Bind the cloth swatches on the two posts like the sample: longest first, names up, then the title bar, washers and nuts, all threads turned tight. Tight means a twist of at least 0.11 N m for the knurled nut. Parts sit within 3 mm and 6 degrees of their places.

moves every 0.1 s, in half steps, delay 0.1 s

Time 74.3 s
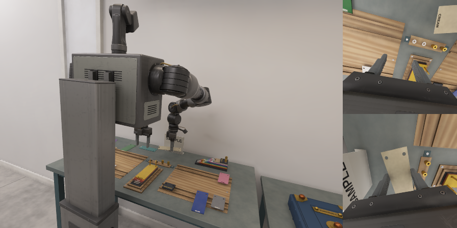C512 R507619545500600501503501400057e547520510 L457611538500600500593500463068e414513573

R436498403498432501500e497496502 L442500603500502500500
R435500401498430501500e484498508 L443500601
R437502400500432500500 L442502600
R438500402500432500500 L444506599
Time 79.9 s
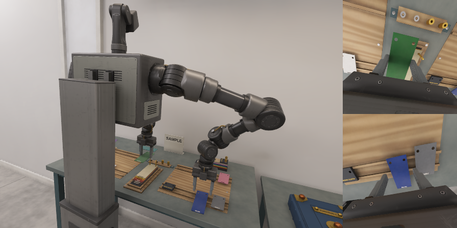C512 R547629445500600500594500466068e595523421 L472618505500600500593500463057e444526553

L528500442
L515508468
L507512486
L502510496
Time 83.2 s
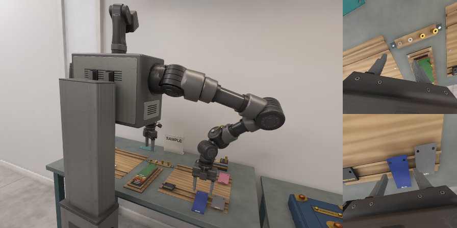C512 R547629445500600500594500467068e595523421 L471614539500600500548500412068e429512568

L489500612500552500500
L489500612500552500500
L489502612500552500500
L489506609502552499500
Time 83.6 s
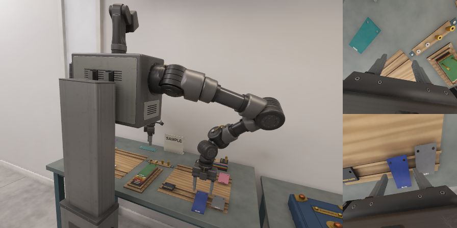C512 R547629445500600500594500466068e595523421 L468614562500600500513500401068e421507571

L490522603502552499500
L491542600500548500500e498534497
L490562592500544500500e499562491
L490572582500538500500e505576482
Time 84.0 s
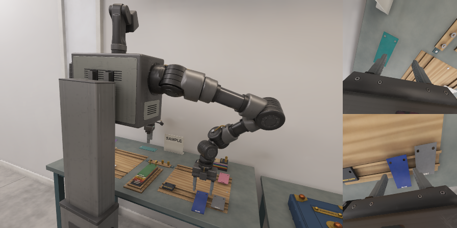C512 R547629445500600500594500467068e595523421 L466622582500600499480499402068e421513571

L493566561502530499500e513570479
L495550542502522499500
L497528521502512499500
L500510507
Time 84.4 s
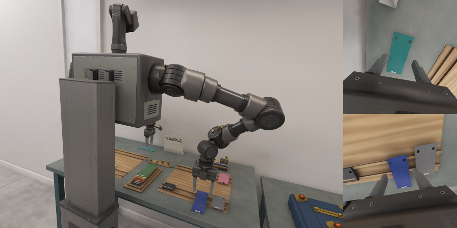C512 R547629445500600500594500466068e595523421 L465632592500600500464500407068e423523567

hold
hold
hold
L498512501
L498524501500502500500e502532489
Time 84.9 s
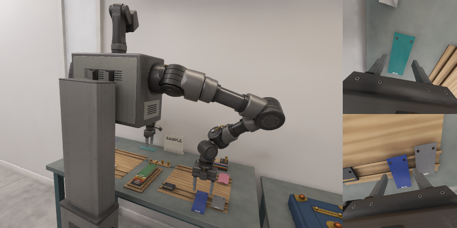C512 R547629445500600500594500467068e595523421 L465632592500600500464500407068e424524567

L499534498
L499536498
L499528498
L500518500
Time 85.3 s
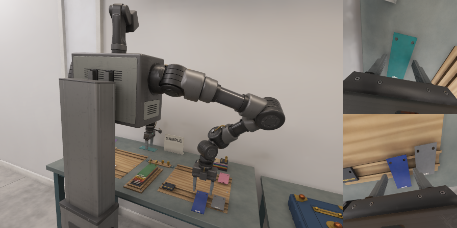C512 R547629445500600500594500467068e595523421 L465639592500600500463500407068e425531564

L500508500
hold
hold
hold
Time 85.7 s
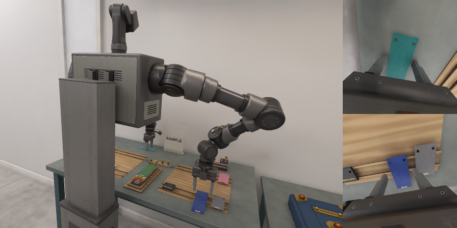C512 R547629445500600500594500466068e595523421 L465640592500600500463500407068e426532563

L500502500500500500479
hold
hold
hold
hold
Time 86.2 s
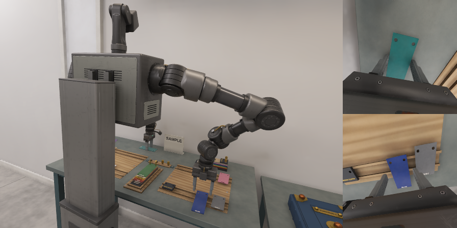C512 R547629445500600500594500467068e595523421 L465640592500600500463500407057e426532563

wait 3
L499484498500498500500
L500460493500496500500
L502430482500490500500
L503414462498482501500
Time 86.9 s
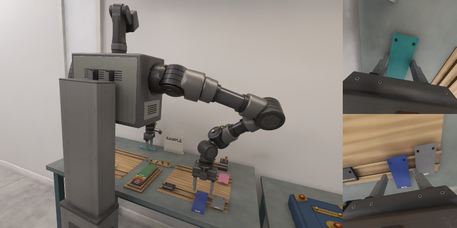C512 R547629445500600500594500467068e595523421 L465636591500600501465501406057e422526567

L505408443500472500500
L508414427500466500500
L509428414498460501500
L510442404498454501500
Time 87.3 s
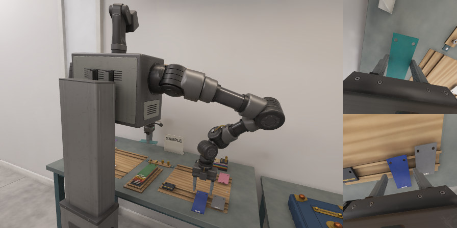C512 R547629445500600500594500466068e595523421 L466618579500600501484501401057e415515572

L510466394498450501500
L511486388498448501500
L512498386498448501500e529522485
L513500387500448500500e544506482
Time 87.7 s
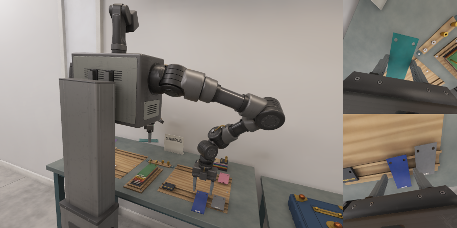C512 R547629445500600500594500466068e595523421 L469612561500600500514500401057e416516572

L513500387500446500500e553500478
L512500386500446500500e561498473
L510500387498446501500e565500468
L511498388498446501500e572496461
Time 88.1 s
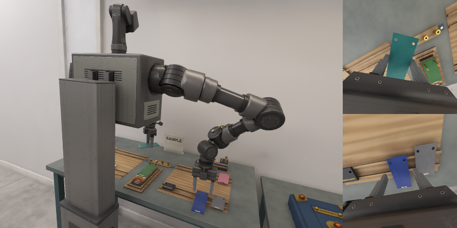C512 R547629445500600500594500467068e595523421 L472612535500600501553500415057e429517566

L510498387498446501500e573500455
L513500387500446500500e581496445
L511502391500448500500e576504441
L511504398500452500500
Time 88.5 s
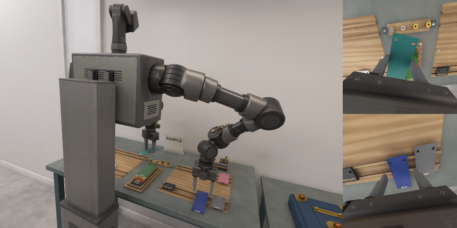C512 R547629445500600500594500467068e595523421 L474612516500600500577500436050e441517559

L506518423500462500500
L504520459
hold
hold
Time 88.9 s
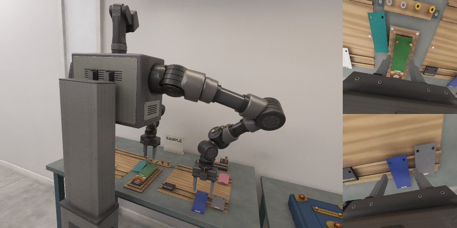C512 R547629445500600500594500467068e595523421 L476615500500600501591500458047e451522549

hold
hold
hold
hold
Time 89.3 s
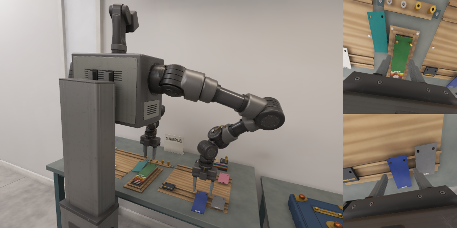C512 R547629445500600500594500467068e595523421 L476615500500600500591500458047e451522549

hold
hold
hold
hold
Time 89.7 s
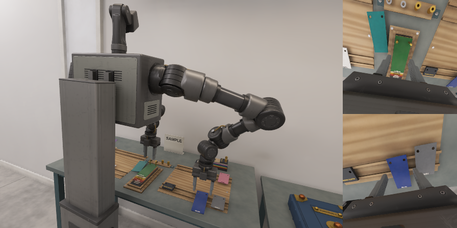C512 R547629445500600500594500467068e595523421 L476615500500600500591500458047e451522549

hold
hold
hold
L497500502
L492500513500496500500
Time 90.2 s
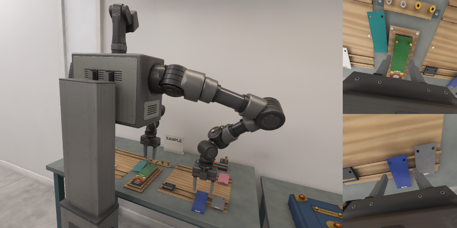C512 R547629445500600500594500467068e595523421 L476615500500600500591500458047e451522549

L483500531500492500500
L470500559500486500500
L457502582500482500519
L449510593500478500500
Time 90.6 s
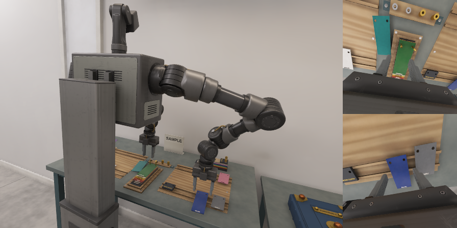C512 R547629445500600500594500467068e595523421 L472615508500600500593500465047e442521557

L448522594500478500500
L456548578500480500500
L469570557500486500500
L483572531500492500500
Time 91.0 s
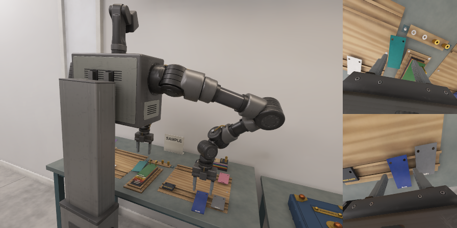C512 R546629445500600500594500467068e595523421 L462622525500600500598500478066e426526566

L493556514
L498530504
L500512500
hold
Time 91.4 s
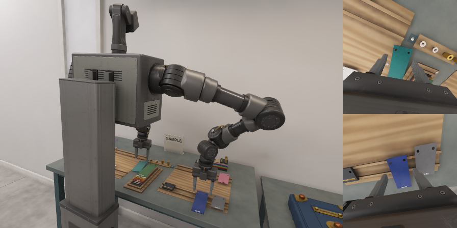C512 R547629445500600500594500466068e595523421 L460631528500600500598500480066e423531565

hold
hold
L504510502499500496500e497502499
L508524504498498494500
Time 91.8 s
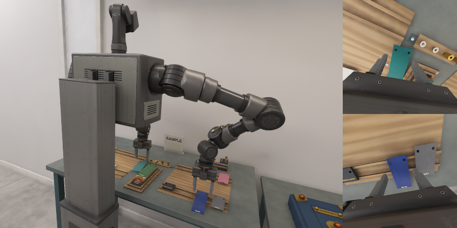C512 R547629445500600500594500467068e595523421 L461632528501600500598499480066e423531565

L505534504497498492500
L501534502499500491500
L500526500
L500518500
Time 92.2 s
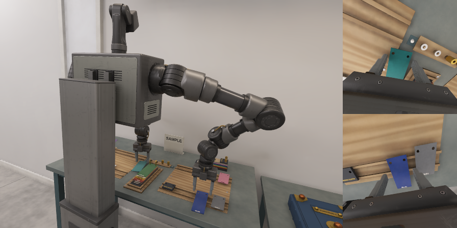C512 R547629445500600500594500467068e595523421 L461638528505600499598495481066e420535565

hold
hold
L500502500
L500502500499500498481
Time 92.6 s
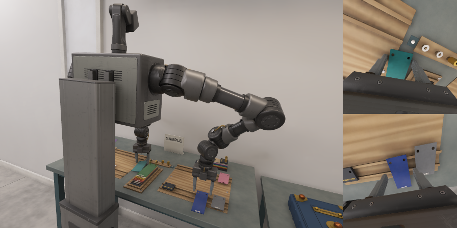C512 R547629445500600500594500467068e595523421 L462639528506600499598494481066e419536564

hold
hold
hold
hold
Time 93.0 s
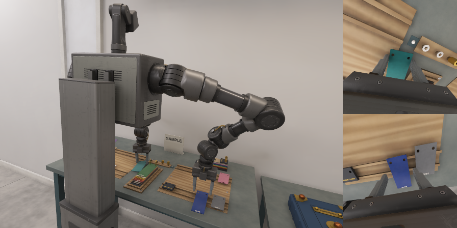C512 R547629445500600500594500467068e595523421 L461639528506600499598494481058e419536564

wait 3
R495494503502500506500 L502496499498500497500
R488488511505500514500 L502486499497500492500
R477480520509500523500 L504474499495502486500
R467474530513500530500 L505466497493502478500
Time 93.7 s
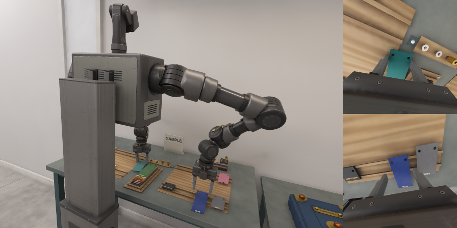C512 R545627447493600502594507467068e595521417 L462638528509600498598490481057e416535566

R455468540514500534500 L508460497489504469500
R444464553516500538500 L509456496486504466500
R435464561514500539500 L512454497487504463500
R430464567515502540500 L514452495486504461500
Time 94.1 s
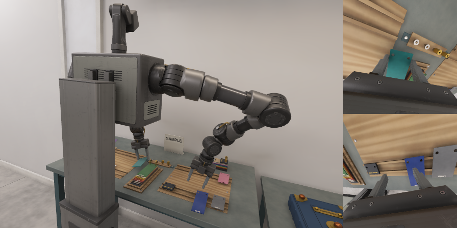C512 R535621455470595511589532468068e596518415 L464629527529595490593470480057e399534571

R428466568514500539500 L514454493486504461500e404504507
R428466568514500539500 L516454492486504461500
R429466570515500540500e500518536 L516454492487504460500
R432468568515502540500e499518537 L515456494487504460500
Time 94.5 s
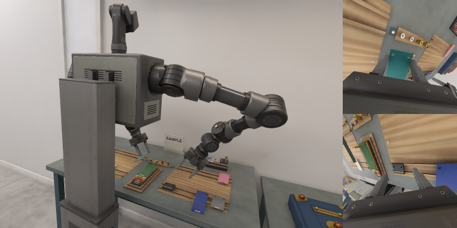C512 R521614469446582520577558473068e596521421 L467620526552583481581444481057e380535571

R430468567514500539500e495528539 L514458493489502462500
R430470567516500538500e491536540 L514460493489502462500
R431472566516500538500 L514462493489502462500
R434472567515502540500 L513464494487504460500
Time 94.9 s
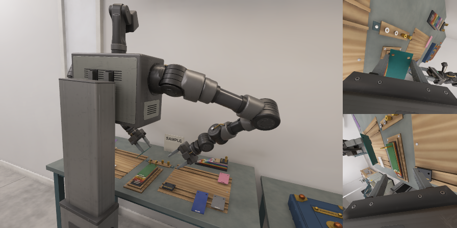C512 R508609481428564526561576478068e594526427 L469613525570567475566426484057e370538568

R432474568515502540500 L513466494487502460500
R434476567514500539500 L513468494489502462500
R436480565514500539500 L513470494489502462500
R441480562514500539500 L511474495489502462500
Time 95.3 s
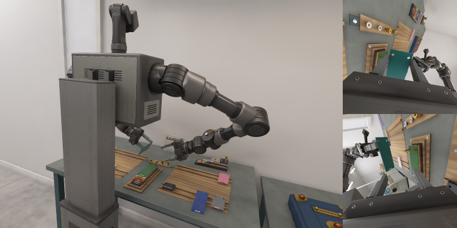C512 R493603496412536532534593488068e589539438 L473605524586541469540409490057e361545562

R447484553516502538500 L509476496490500461500
R454484546514502534500e461556536 L507478496490500461500
R463488537512502528500 L505482494491500465500
R470490530507500522500 L505486497493500471500
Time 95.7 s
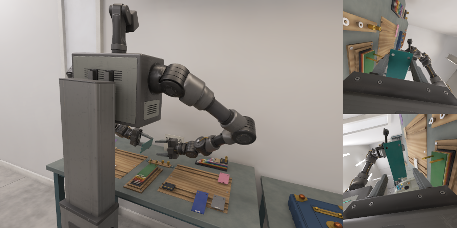C512 R483599506407510534510599497068e581551445 L474600523593515466514401496057e359553556

R480494521506500515500 L503490498494500480500
R487496513504500509500 L502494499495500486500
L502496499497500492500
hold
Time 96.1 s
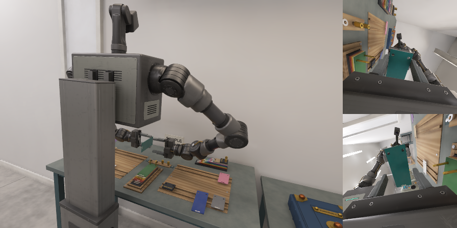C512 R479598510406500534500600500068e577555448 L475598523594501466501400500057e359557553

hold
hold
R487500506
R473500511
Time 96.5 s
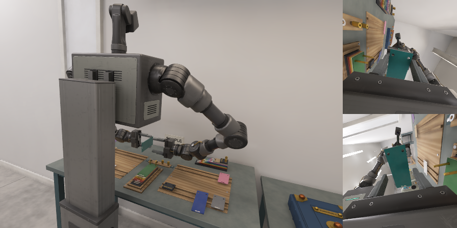C512 R478598510406500535500600500068e577555448 L475598522594500466500400500057e359557553

R466498514499502498500
R467500512
R475500510
R485500506
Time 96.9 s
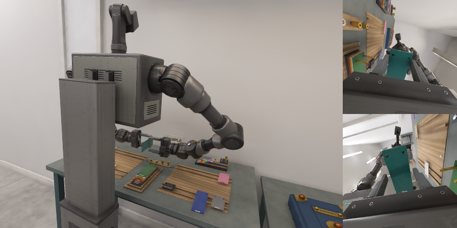C512 R472598513406501535501600500068e574558451 L475598523594500466500400500057e359557553

hold
R497500499
hold
R499500498499500498479
R500500500
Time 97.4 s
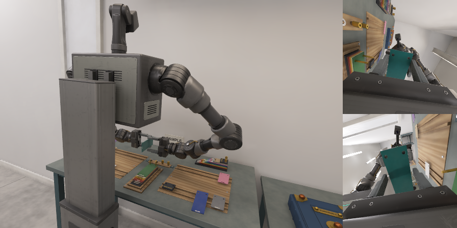C512 R471598513406501535501600500068e574558451 L475598523594500466500400500057e359557553

hold
hold
hold
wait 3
L500500500500500500511
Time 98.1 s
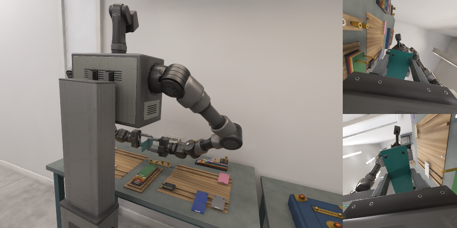C512 R471598513406501535501600499057e574558451 L475598523594500466500400500057e359557553

hold
hold
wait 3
L491500508501500502500e498488508
R500500500498500497500 L480502521501500504500
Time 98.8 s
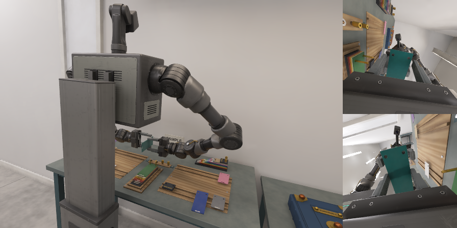C512 R471598513406501535501600499057e574558451 L475598523594500466500400500068e359556554

R501502497496500491500 L465502538501500512500
R499504496493500483500 L454506550502500518500
R498506494490500475500 L440506565504500527500
R498508489487500470500 L430508574505500533500
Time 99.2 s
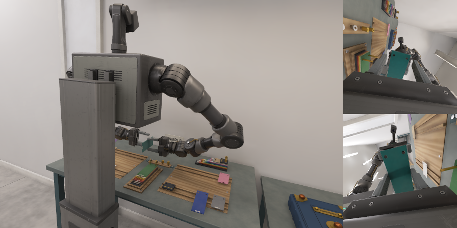C512 R471599512407510535509599496057e576554452 L467599531594510466510400499068e352547557

R501510487486500466500 L424510581507498539500
R503512483485500464500 L422512584506498542500
R502512482484500462500 L420516586506498542500e465418519
R502514482483500461500 L420518586506498542500e472424516
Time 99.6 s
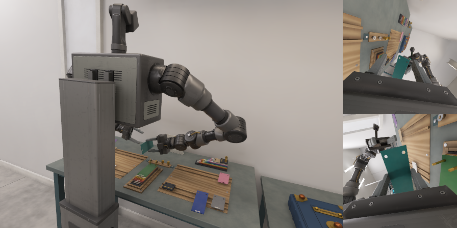C512 R471601510413535533532594487057e580548456 L452601547588535468536407496068e342531561

R502516484485500460500e502466549 L419522587506496542500e480434513
R503518483486500461500e496466558 L417524588508496543500
R503518483484498462500e488470564 L417530588509496542500
R504520481484498462500e481470571 L419530587508494540500
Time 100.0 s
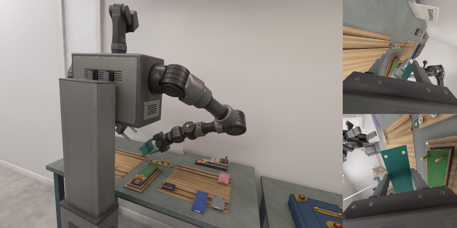C512 R471604507424558530553582479057e580543463 L437605562577557472558419494068e339521563

R505520482484500462500e470470581 L417534588509494542500
R505520482484500462500 L417536588509494542500
R505520482483500461500 L417540588509494542500
R506522481485500460500 L414540587511492541500
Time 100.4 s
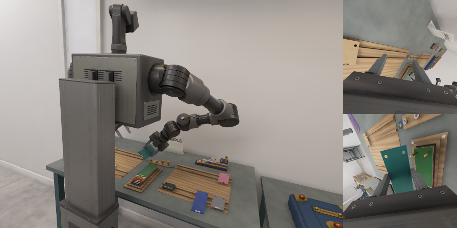C512 R472608503444580521574560470057e571535483 L418612581556580480581441493068e342513566

R506522484485500460500 L415540589511492541500
R506522484484500462500 L414540587511492541500
R508520483484500462500 L420538586513492540500
R508520483483500461500 L423538579514492541500
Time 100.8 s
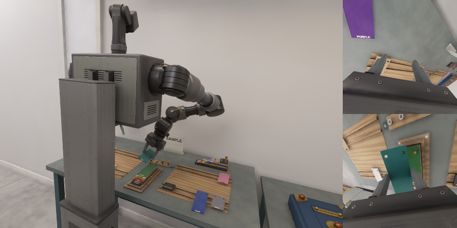C512 R474613499467594512587535465057e554528503 L400620599533594488594466495068e350512570

R507520486486502461500 L433538569513494540500
R507520488485502464500 L443538558513494537500e554530512
R506518491487500470500 L457536544511494531500e545536506
R505518494491500477500 L470532530509496523500
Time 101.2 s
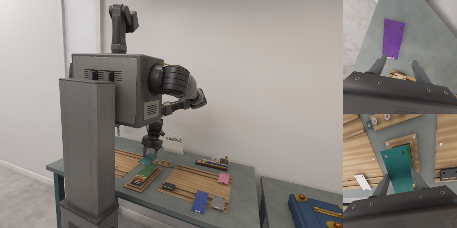C512 R475616497489599505592512463057e536524513 L388626611511599496599489498068e358515573

R504518495495500486500 L484526518506498513500
R502518496 L491520508
R501512497 L498512504
hold
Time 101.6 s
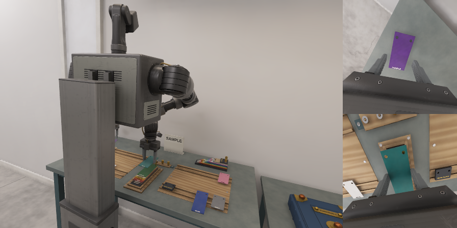C512 R476620496500600500593500463057e527525516 L383632616500600500600500500068e364521573

hold
hold
R499502498
R499506496
R499512496
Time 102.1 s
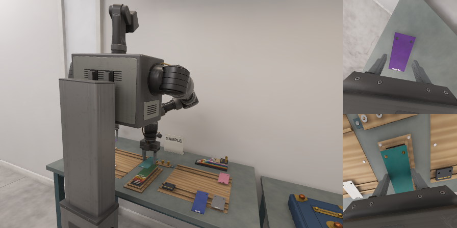C512 R476621496500600500593500463057e527525516 L383632616500600500600500500068e364521573

R501518497
R500532500e500520493
R500542500e499526491
R499540498
